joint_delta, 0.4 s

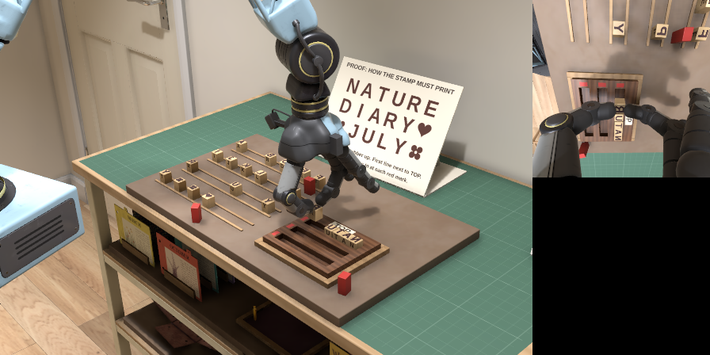R joints 32 30 -4 123 6 25 -24, 509 -315 74, 4 -1 -100, 95 -29 4, 11, tips 0 -20 158, 30 114 166, 0 14 160, -30 113 167. Torso joints 540. Camera -443 -854 695, 74 49 -46, 53 -84 -5

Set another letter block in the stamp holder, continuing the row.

R515512500493499494487496t500502499i500500500m500498499r500505495
